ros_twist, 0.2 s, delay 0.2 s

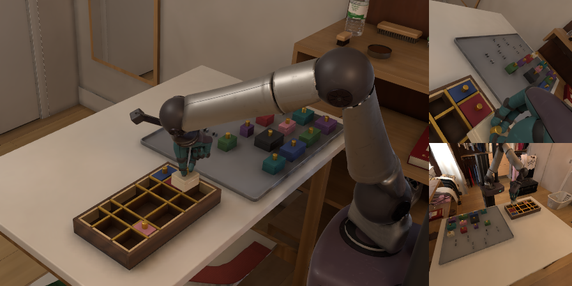R 503 61 129, 1 -1 -100, 23 -97 1, 7, tips 15 36 124, 23 58 125, 6 57 125, -10 41 59, -22 41 54. Base. Camera -55 990 880, 39 -75 -53, -87 -50 6

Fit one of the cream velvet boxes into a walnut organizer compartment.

twist: {linear: {x: 0.026, y: 0.256, z: -0.001}, angular: {x: 0.00, y: 0.00, z: 0.00}}
gripper: {position: 0.000}
thumb: {thumb_x: 0.000, thumb_y: 0.000, thumb_z: 0.000}
index: {index_x: 0.000, index_y: 0.000, index_z: 0.000}
middle: {middle_x: 0.000, middle_y: 0.000, middle_z: 0.000}
ring: {ring_x: 0.000, ring_y: 0.000, ring_z: 0.000}
little: {little_x: 0.000, little_y: 0.000, little_z: 0.000}
cmd_vel: {linear: {x: 0.000, y: 0.000}, angular: {z: 0.00}}
